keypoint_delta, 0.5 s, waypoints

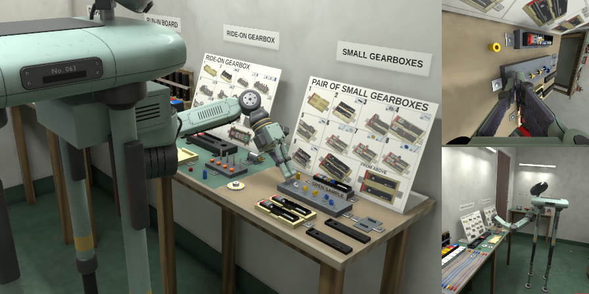R 194 583 1243, 43 72 -54, 44 -70 -57, 1. Base. Camera 628, 0 37 93, 100 1 0

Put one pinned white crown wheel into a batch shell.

R502449427473531543458547537 B500500500
